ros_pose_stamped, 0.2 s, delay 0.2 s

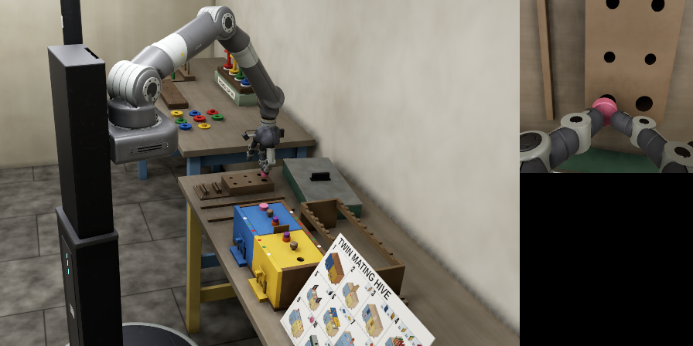R 647 218 99, 0 0 -100, 17 98 0, 6, tips 0 -15 176, 30 98 175, 0 14 179, -30 99 174. Base. Camera -470 -1529 1083, 48 76 -44, 86 -50 6
pose: {position: {x: 0.6472, y: 0.2180, z: 0.0991}, orientation: {x: 0.087, y: 0.996, z: 0.001, w: 0.001}}
gripper: {position: 0.0061}
thumb: {thumb_x: 0.0000, thumb_y: -0.0150, thumb_z: 0.1764}
index: {index_x: 0.0303, index_y: 0.0979, index_z: 0.1748}
middle: {middle_x: 0.0000, middle_y: 0.0144, middle_z: 0.1789}
ring: {ring_x: -0.0303, ring_y: 0.0991, ring_z: 0.1744}
base: {forward: 0.0000, left: 0.0000, turn_left: 0.000}

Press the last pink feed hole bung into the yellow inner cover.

pose: {position: {x: 0.6161, y: 0.1434, z: 0.1425}, orientation: {x: 0.088, y: 0.996, z: 0.000, w: 0.000}}
gripper: {position: 0.0000}
thumb: {thumb_x: 0.0000, thumb_y: 0.0080, thumb_z: 0.1644}
index: {index_x: 0.0303, index_y: 0.0941, index_z: 0.1768}
middle: {middle_x: 0.0000, middle_y: -0.0215, middle_z: 0.1589}
ring: {ring_x: -0.0303, ring_y: 0.0949, ring_z: 0.1759}
